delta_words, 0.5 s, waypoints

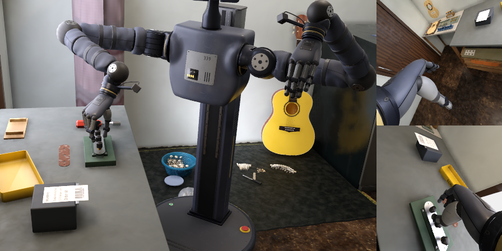R -257 652 1365, 0 100 0, -59 0 -81, 21, tips 15 22 125, 15 72 126, 6 43 74, -10 40 66, -21 39 59. L 325 394 1217, 0 100 0, 45 0 89, 96, tips 15 12 123, 21 -106 124, 4 -106 125, -13 -107 122, -28 -104 102. Camera 740, 2 40 92, 100 -6 0

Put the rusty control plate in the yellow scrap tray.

R near 1 tipaway 0 open 39t500471500i500530499m500500500r500500500l500500500 L right 0
